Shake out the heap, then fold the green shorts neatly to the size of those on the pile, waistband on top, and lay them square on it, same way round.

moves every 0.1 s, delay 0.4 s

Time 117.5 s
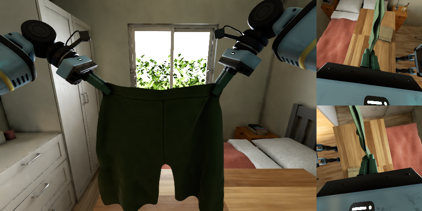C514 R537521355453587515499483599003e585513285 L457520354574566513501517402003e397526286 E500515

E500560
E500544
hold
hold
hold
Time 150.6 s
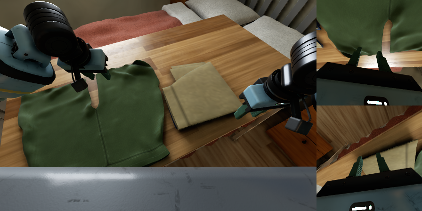C557 R557592295500600507401501485040e626564262 L446589333499594535400499500045e383567278 E500558

R453505486499493500500e463481536 L528504532502490500500
R453506486499493500500e457489533 L527504532502490501500
R454506487498494500500e455492529 L526504531502490501500
R455505487498494500500e454491525 L526503530503491500500
R459505487499494500500e457495520 L524504528502491500500
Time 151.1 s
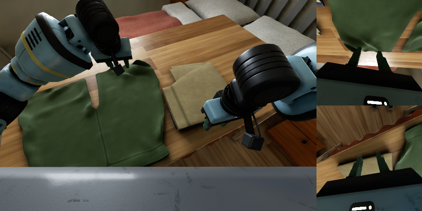C557 R534595287500600504404501473040e611556281 L460591349492593537402499482045e401566289 E500558

R461505488499494500500 L523504526502492500500
R464505489499494500500 L522503524502492500500
R468504491499495500500 L518502522502493500500
R481502494 L510501513
L504501504
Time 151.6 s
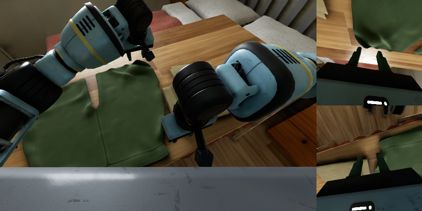C557 R510598280500600501407501462040e587550296 L473593365484591538407499464045e422562297 E500558

R500500500 L501500500501500499500
hold
hold
R498504499 L497501503500497500505
R497508497 L495503506500494500500
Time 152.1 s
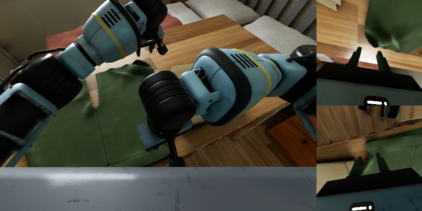C557 R499599276501600500410501457040e572552299 L479594373481591538410499457045e436558298 E500558

R496511496 L495504508500492500500
R496512496 L495506508500491500500
R496513497 L494509507500490500500
R496514497 L494512507500490500500
R496515498 L494514507500490500500
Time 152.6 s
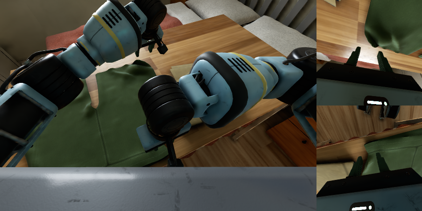C557 R499601276500600500410500457040e572553299 L478595374480591537412500452050e437558298 E500558

R497515498 L494516506500490500500
R499514498 L494517506500490500500
R500514499 L496518506500491500500
R500514500 L497519505500495500500
R500514500 L497521504
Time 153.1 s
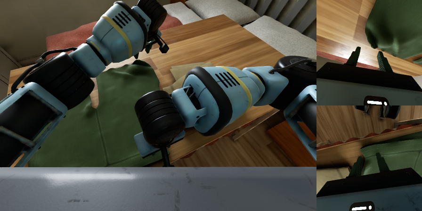C557 R496608274500600500410500457040e570558299 L475600378473591533423500437050e444557298 E500558

R500512500 L497522503
R500510500 L497520502
R501506500 L499512501
R501505500499499500500 L500504501
hold
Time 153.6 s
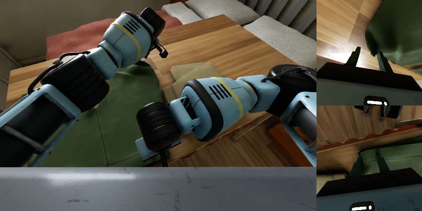C557 R496616273500600500410500457040e570562297 L473611381470591529430500429050e453556296 E500558

R501505500500500499500
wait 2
L500501501
hold
L500501501
hold
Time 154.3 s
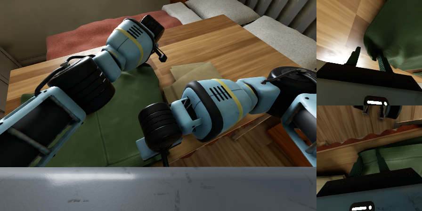C557 R496617274499600500410499457040e570563297 L472615381470591530430500429050e457557295 E500558

hold
R500504500500500499497 L500501501500500500497
R500503500
R501503500500500499497 L500500501500500500497
hold
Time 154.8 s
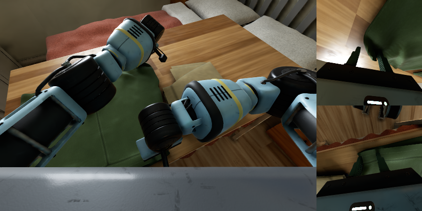C557 R496617274499600500410499457040e570563297 L472615381470591530430500429050e457556295 E500558

R502503501500500499497 L500501501500500500497
hold
R502503500501501499497 L500500500500500500497
R501503500
R501503500500500499497 L500501501500500500497
